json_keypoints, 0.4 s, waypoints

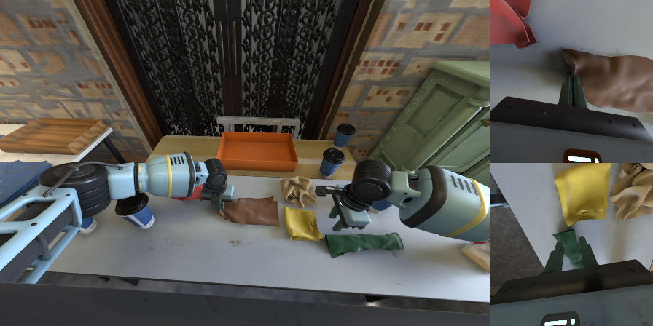R 409 -268 134, 0 0 -100, 100 -1 0, 30. L 504 122 29, 0 1 -100, -3 -100 -1, 2. Base. Head 3 45. Camera 161 5 630, 71 4 -71, 5 -100 0
{"right": {"points": [408.7, -267.3, 253.9, 383.6, -267.3, 133.9, 433.8, -267.8, 133.9]}, "left": {"points": [504.0, 121.7, 149.1, 503.9, 111.4, 29.0, 504.6, 133.3, 29.1]}, "base": [0.0, 0.0, 0.000], "head": [0.054, 0.786]}

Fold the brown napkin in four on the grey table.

{"right": {"points": [408.7, -267.3, 253.7, 383.6, -267.4, 133.7, 433.8, -267.9, 133.7]}, "left": {"points": [503.5, 121.1, 146.5, 503.4, 111.7, 26.4, 504.1, 131.7, 26.5]}, "base": [0.0, -0.1, 0.000]}
